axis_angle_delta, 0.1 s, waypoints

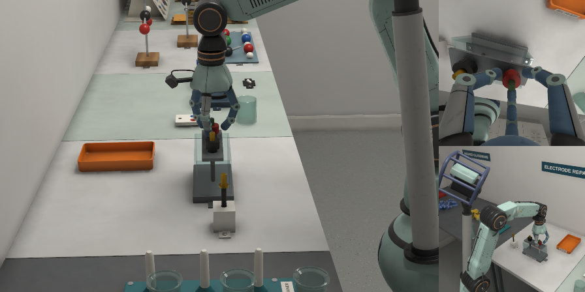R 390 228 134, 1 0 -100, 38 -93 0, 41, tips 0 -28 146, 25 15 146, -25 14 146. Base. Camera -434 1325 706, 54 -73 -41, -81 -59 -1

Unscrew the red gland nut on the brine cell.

position: -0.1 0.0 0.0; rotation: 0.04 -0.05 1.00 1.0; gripper: 3.4; thumb: 0.0 0.4 0.0; index: -0.4 -0.2 0.0; middle: 0.3 -0.2 0.0
base: 0.0 0.0 0.0
